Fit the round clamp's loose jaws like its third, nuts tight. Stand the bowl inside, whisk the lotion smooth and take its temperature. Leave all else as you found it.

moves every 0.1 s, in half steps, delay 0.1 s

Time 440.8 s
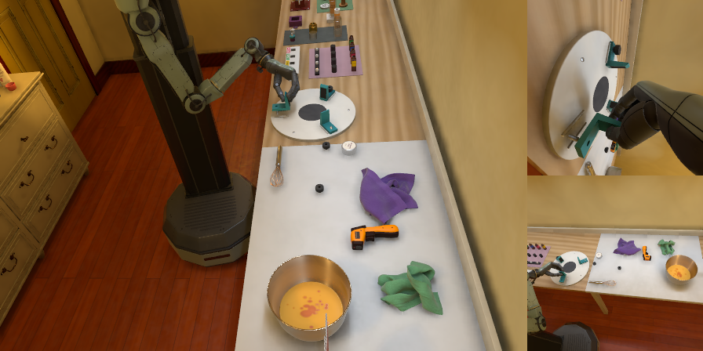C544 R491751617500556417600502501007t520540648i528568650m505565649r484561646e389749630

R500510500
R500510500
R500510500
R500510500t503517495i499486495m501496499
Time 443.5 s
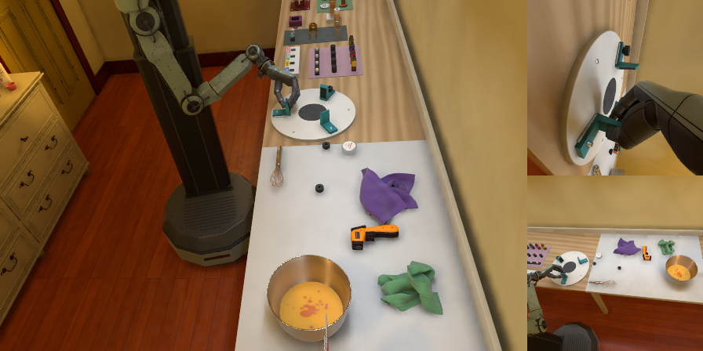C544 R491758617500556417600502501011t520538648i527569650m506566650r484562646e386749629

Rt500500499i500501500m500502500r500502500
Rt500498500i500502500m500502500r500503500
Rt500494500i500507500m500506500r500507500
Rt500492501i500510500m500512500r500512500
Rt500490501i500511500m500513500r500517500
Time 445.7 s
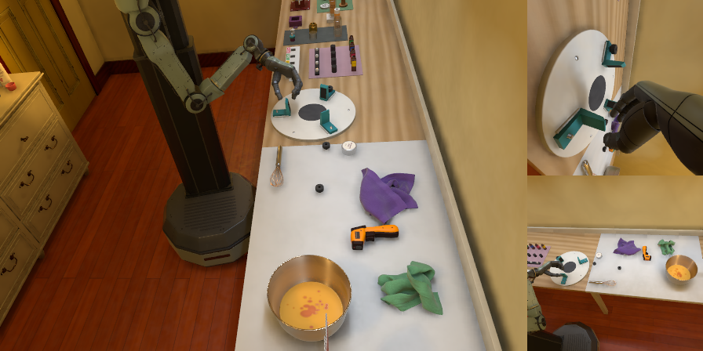C544 R491747616500556417600502501038t519527649i527586650m506582649r484584645e390748631

Rt500466499i494531499m502472450r502464453
Rt500474498i494525496m502485455r502477446
Rt500483497m501497473r501493460
Rm500500490r501500485
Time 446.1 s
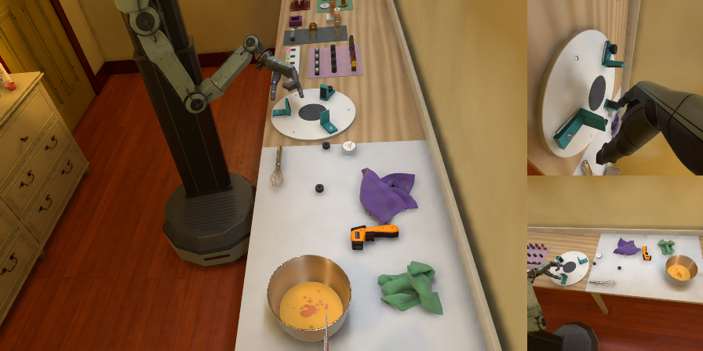C544 R491747616500556417600502501079t519490648i520624649m508553593r486548586e390748631

Rm500500497r501500494
Rt500501500i500499500r500500497
R502498481503502499500t500505501i500495501
R507494453507508499500t500508501i500493501
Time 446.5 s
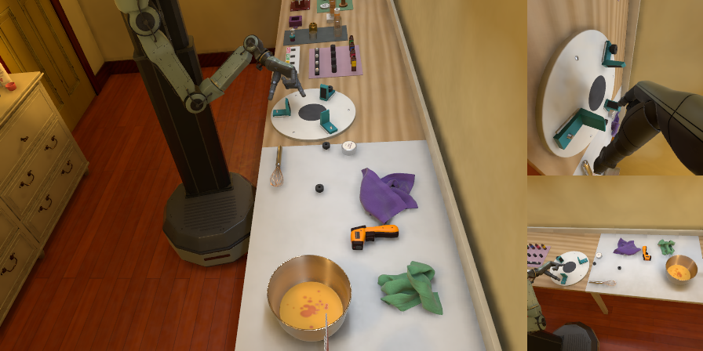C544 R491747615499556417600502500077t519490648i520619650m508553590r486548580e390748630

R515492419511514500500t500510501i500494500
R520490393513516499500t500511500i500495499
R522490379514518497500t500511500
R522488374516520498500t500510500
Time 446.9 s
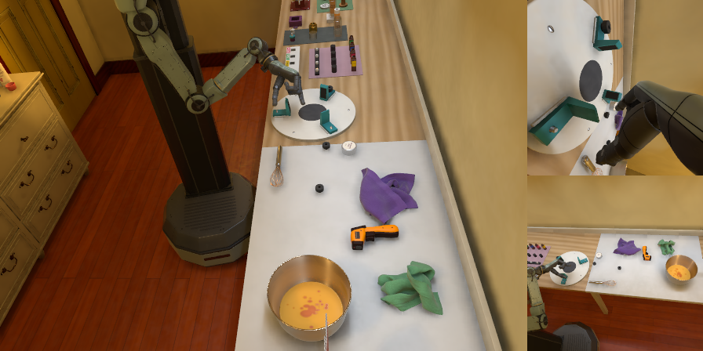C544 R494745597491563423600502490060t520502649i520609652m508553590r486548580e397747626

R522488374517520496500t500510500i500498499
R522490374520520494500t500510500i500494500
R521490372523520493500t500510500i500490500
R522490370524522491500t500509500i500490500
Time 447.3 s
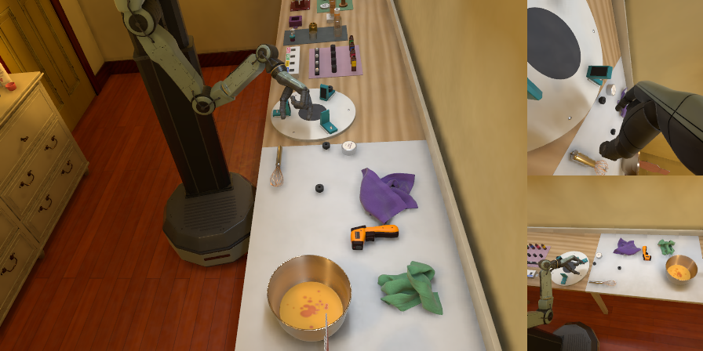C544 R499744570482574435597502475045t520514649i520605650m508553590r486548580e409743616

R524492371527522488500t500507500i500491500
R523492373530522487500t500501500i500491500
R522494370533524484500t500502500i500496500
R520496369535524480500t500499500
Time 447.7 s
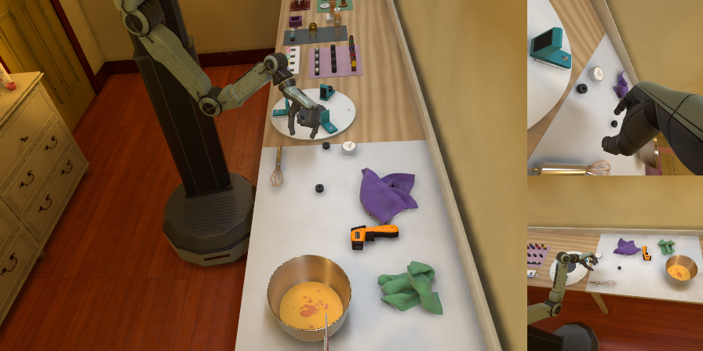C544 R504743543478587457591502459033t520521649i520593651m508553590r486548580e420734600

R520498369535524476500t500506499i500494499m500500499r500500499
R520498369535526474500t500501500i500497500m500500499
R518500375534526473500t500504499i500494499
R516504383530524472500t500499500i500501500m500500501
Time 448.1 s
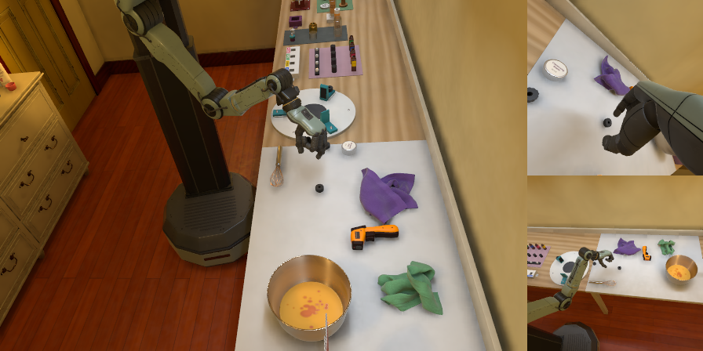C544 R509743512490599489580502441028t520524649i520589650m508552589r486548579e426722579

R513520416520516478500m500500501r500500501
R508538458510508487500
R503536488i499500500
hold
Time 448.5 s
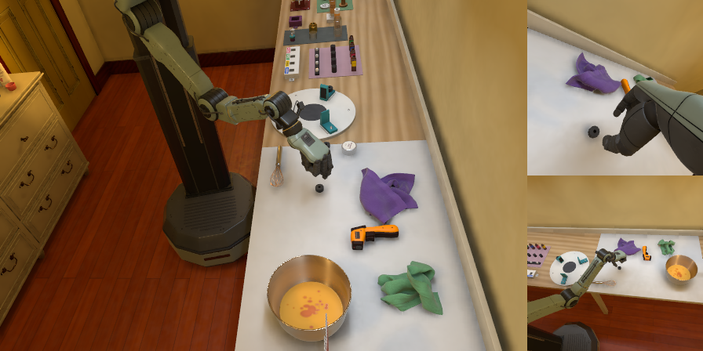C544 R512749500499600501576501434028t519523648i520590650m508552590r486548580e425718571

hold
hold
hold
hold
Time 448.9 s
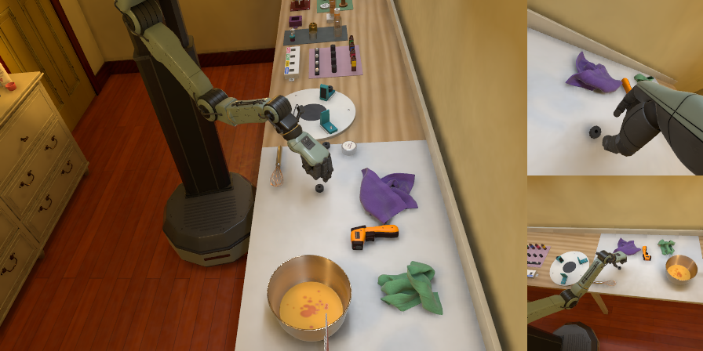C544 R512749500500600500576500434028t519523648i519590650m508552590r486548580e425719572

hold
R503522503
R506544507
R507558509
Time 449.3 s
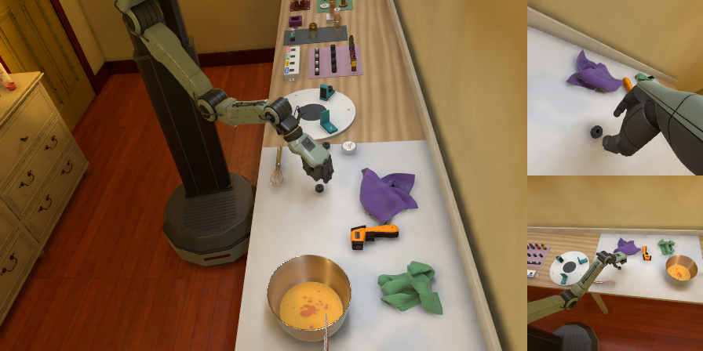C544 R512754501500600500576500434029t519523648i519590650m508552590r486548580e424720573

R506560507t500501500i500498500
R502556505t500504500i500495500
R501544503t500505500m500500499r500500499
R499524502t500501500i500499500m500501500
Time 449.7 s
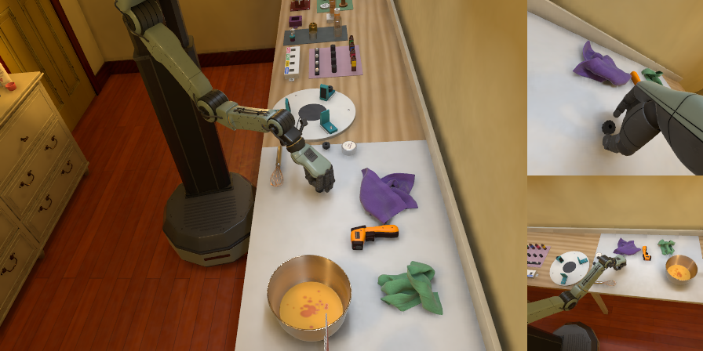C544 R513766502500600500576500434024t520526648i520586650m508552589r486548580e423722574

R500506500i500499500m500501500
Rt500506499i501492499m500500499r500500499
Rt500501500i500498500m500500501r500500501
Rt500502500i500498500m500499500r500500501
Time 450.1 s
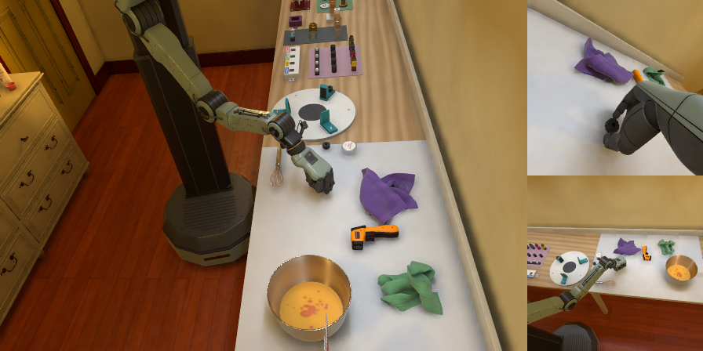C544 R513767502500600500576500434020t520529648i520583650m508552589r486548580e423722575

Rt500499500m500500501
Rt500503500i500495500
hold
Rt500503500i501495500
Rt500503500i501495500
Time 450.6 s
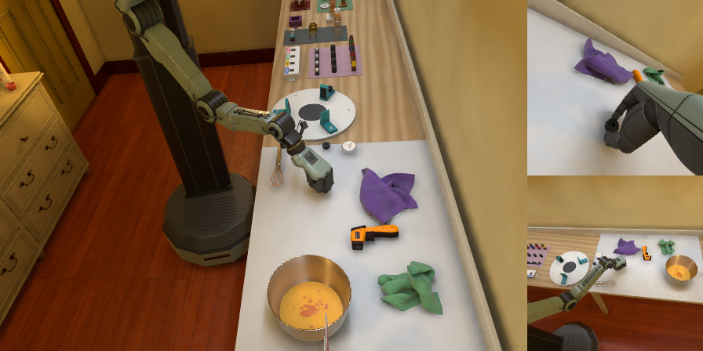C544 R513767502500600500576500434015t520531648i520579650m508552589r486548580e423722575

Rt500503500i501495500
Rt500501500i500498499
Rt500505499i500495498m500500498r500500498
Rt501509498i501492497m500500496r500500496
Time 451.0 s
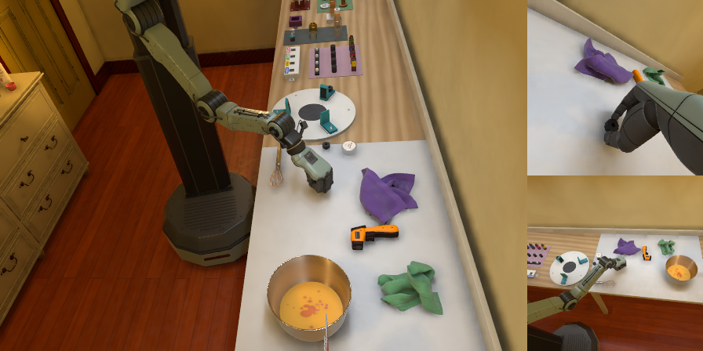C544 R513767502500600500576500434014t520531649i521577650m508553589r486548580e423722575

Rt501510498i501492498
Rt501510498i501492498m500500496r500500496
Rm500500496r500500497
Ri501491498m500500496r500500497
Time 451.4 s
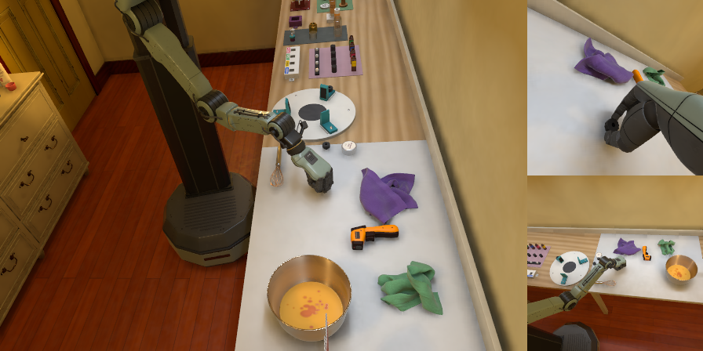C544 R513767502500600500576500434013t519533648i521576650m508553584r486548574e423722575

Rm500500496r500501497
hold
Rm500500496r500501497
hold
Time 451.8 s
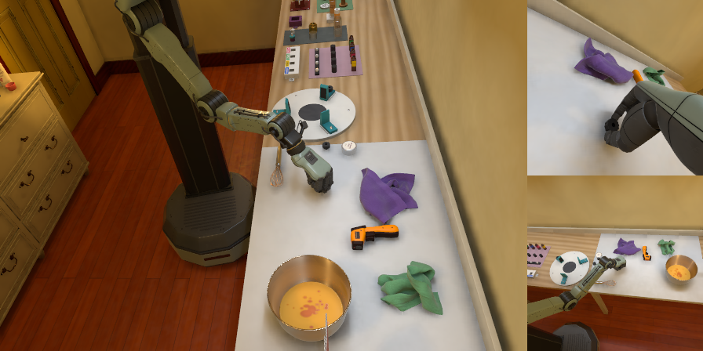C544 R513767502500600500576500434013t519533648i521576650m508553579r486549571e423722575

Rm500500497r500501497
Rm500501498
hold
Rm500501499r500502499
hold
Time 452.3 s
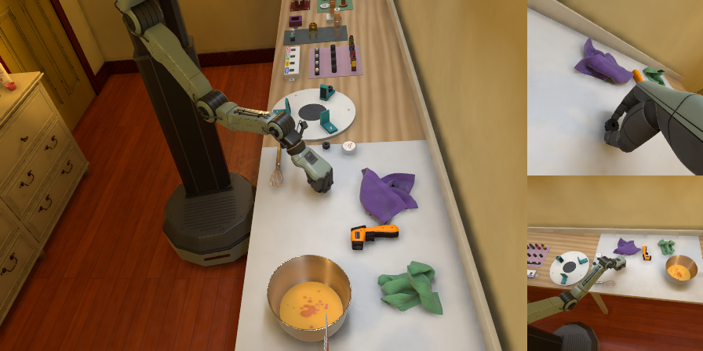C544 R513767502500600500576500434013t519533648i521576650m508554576r486551568e423722575

R500494500
R500484500e500484500
R500472500e500468500
R500462500e500458500
R499456502e500458500
